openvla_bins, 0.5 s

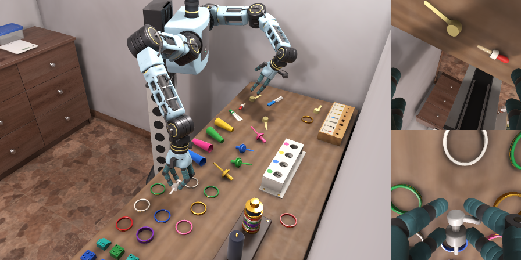R -60 182 1128, -6 87 49, 90 26 -36, 15, tips 19 -16 131, 19 16 131, -19 18 132, -19 -18 132. L 308 -244 1581, -41 39 82, -25 82 -51, 112, tips 19 66 131, 19 -66 131, -19 -66 131, -19 66 131. Base. Camera 1665, 0 -81 -59

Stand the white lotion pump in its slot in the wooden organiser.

203 90 147 145 175 114 35 128 128 128 128 128 128 128 127 128 128 130 127 128 128 128 128 128 128 255 128 128 128 128 128 128 128 128 128 128 128 128 128 128 128
